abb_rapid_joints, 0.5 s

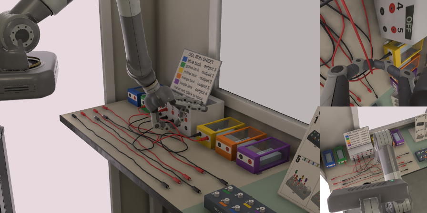R joints -24 51 -5 123 19 -25 11, 577 146 861, 48 4 -88, 88 6 48, 0, tips 0 -11 160, 30 125 157, 0 8 163, -30 125 157. Torso joints 889. Base. Camera 293 -1493 1590, 13 92 -36, 99 -14 -1
MoveAbsJ [-23.9,50.6,-4.7,122.9,18.8,-24.6,11.0], vmax, fine, tool0;
g_MoveTo 0.0;
Set_thumb [0.0,-10.7,159.9];
Set_index [30.3,124.7,156.7];
Set_middle [0.0,7.9,162.7];
Set_ring [-30.3,124.6,157.2];
Set_torso [888.9];
Set_base [0.0,0.0,0.0];

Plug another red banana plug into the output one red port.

MoveAbsJ [-26.7,38.9,-5.3,130.6,17.6,-25.5,8.6], vmax, fine, tool0;
Set_thumb [0.0,-5.4,156.1];
Set_index [30.3,114.9,164.4];
Set_middle [0.0,-2.8,156.9];
Set_ring [-30.3,115.5,165.3];
